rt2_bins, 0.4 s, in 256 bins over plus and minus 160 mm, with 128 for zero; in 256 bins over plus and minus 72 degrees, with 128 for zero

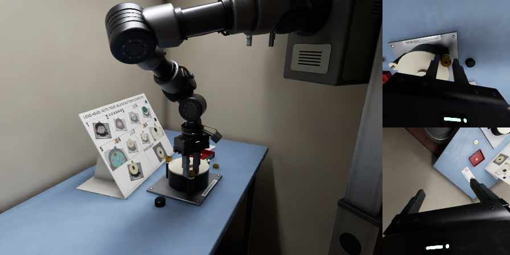R 456 -22 488, 0 0 -100, 0 100 0, 110. L 234 421 93, 0 1 -100, -26 97 1, 32. Base. Camera -455 808 479, 84 -47 -29, -48 -88 2

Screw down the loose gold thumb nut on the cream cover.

0 128 128 128 128 128 128 0 128 127 128 128 128 133 255 128 128 128
